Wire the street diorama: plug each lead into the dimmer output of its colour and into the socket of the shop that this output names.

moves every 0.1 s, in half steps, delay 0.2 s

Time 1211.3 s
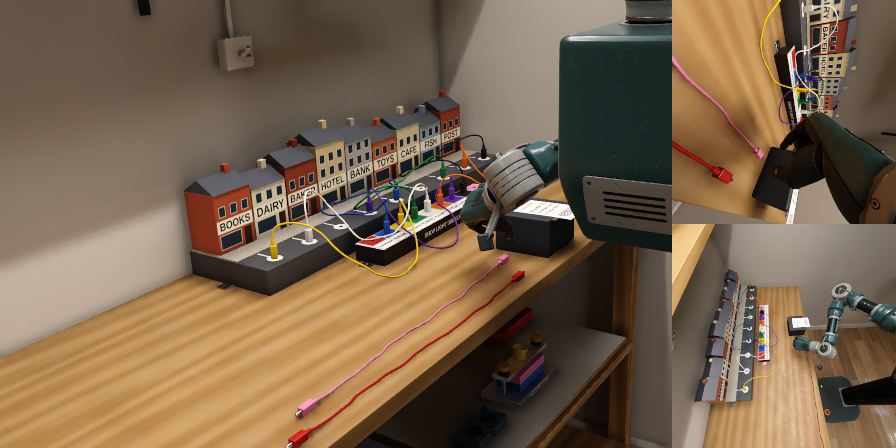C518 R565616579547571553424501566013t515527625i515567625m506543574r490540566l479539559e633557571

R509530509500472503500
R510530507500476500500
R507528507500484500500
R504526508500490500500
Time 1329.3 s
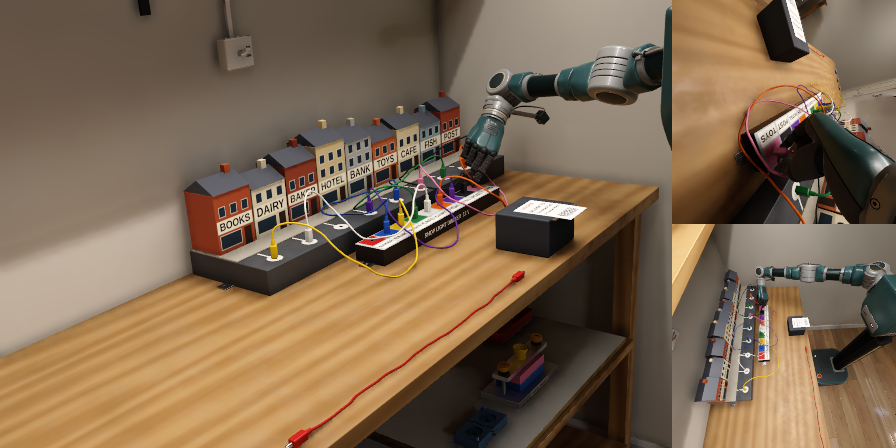C518 R571618681460591512477502403000t513544622i515564626m507545563r490543556l478542551e635557633

hold
R506502492
hold
hold
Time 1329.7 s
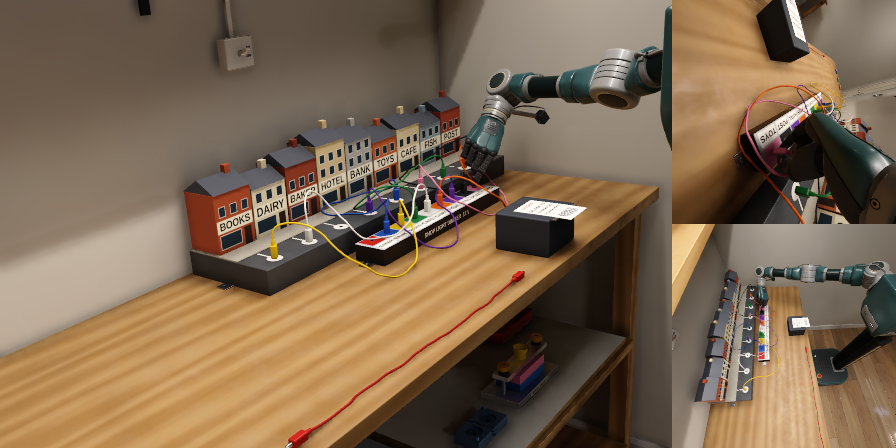C518 R571618681460591512477503403000t513544622i515564626m507545563r490543556l478542551e636558633

Rt507530483i509456477
Rt506520490i507466485m500500502r500499502l501499501
Rt503499499i502486495m500499504r500498505l501498505
Rt502484502i500502499m500497508r501496507
Rt502483502i500506499m499499509r500498507
Rt502484502i500507500m499500508l500500502
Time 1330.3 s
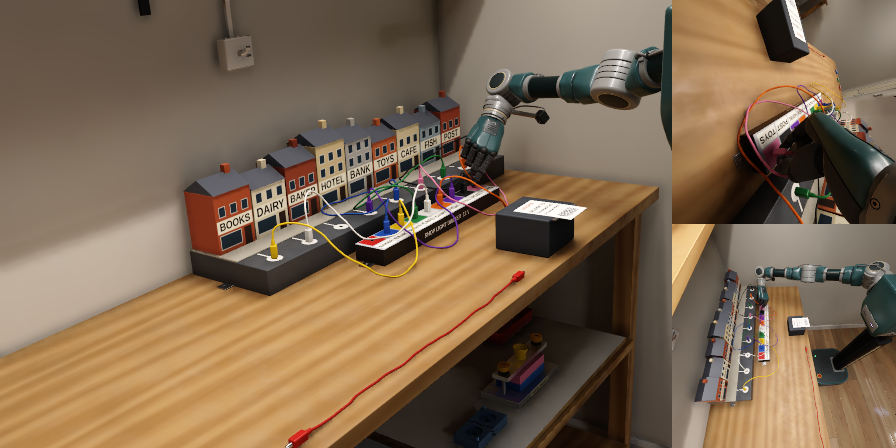C518 R571617680461591512477503403000t513541622i515563626m507544564r490542558l478541553e636559633

Rt501491501m499502506r500501503l500500502
Ri500501500m500501505
Ri500499500r500500501l500500502
Rm500501502
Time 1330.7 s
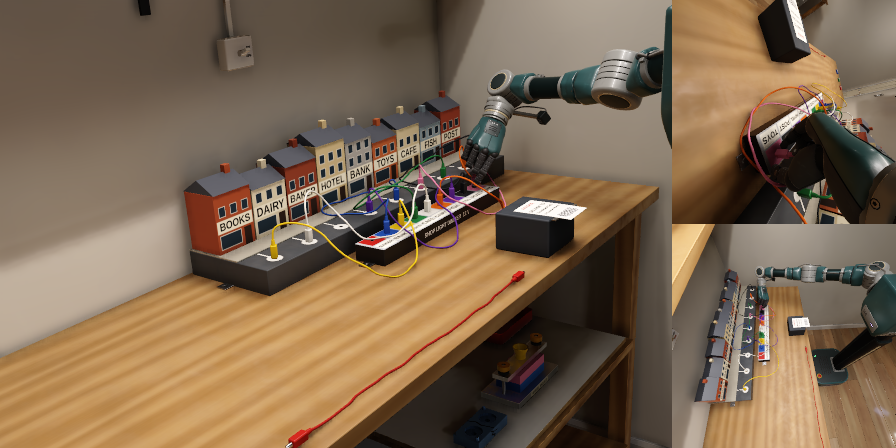C518 R572618680461591512477503403017t515524624i515569625m506543574r490540565l478540557e637559633

Rt500500501l500499501
hold
Rt500501500m499500500
Rm500500499l501500501
Rt500501499
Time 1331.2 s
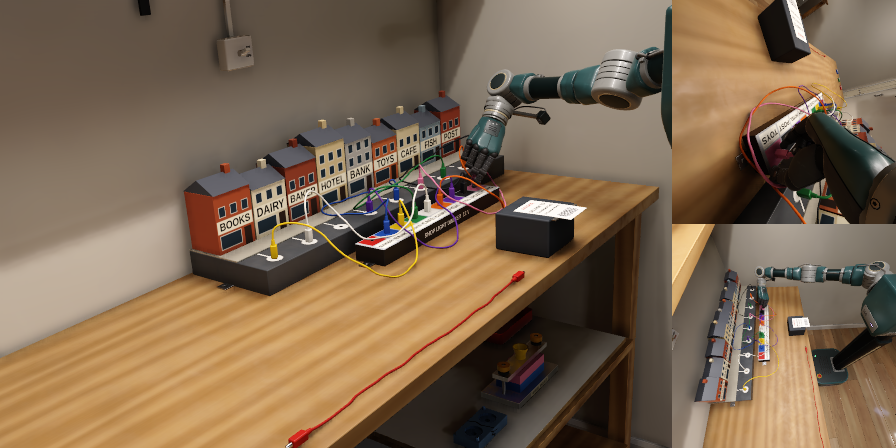C518 R572618680461591512477503403018t515524625i515568625m506544577r490540566l478539559e637559633

Rm500500499
Rm500500499
hold
R503496492
Rt499500500m500499499
hold
R502498494m500499499
